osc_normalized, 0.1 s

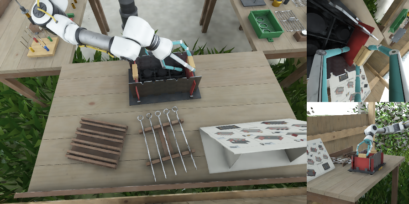R 623 104 136, 19 68 -71, 20 68 71, 74, tips 0 -38 199, 40 22 200, -40 23 200. Base. Camera 1012 -189 697, -43 13 -89, 36 93 -4

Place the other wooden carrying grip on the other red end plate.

[0.000, 0.002, -0.021, 0.000, 0.000, 0.000, 0.19, 0.000, 0.000, 0.000, 0.000, 0.000, 0.000, 0.000, 0.000, 0.000, 0.000, 0.000, 0.000]
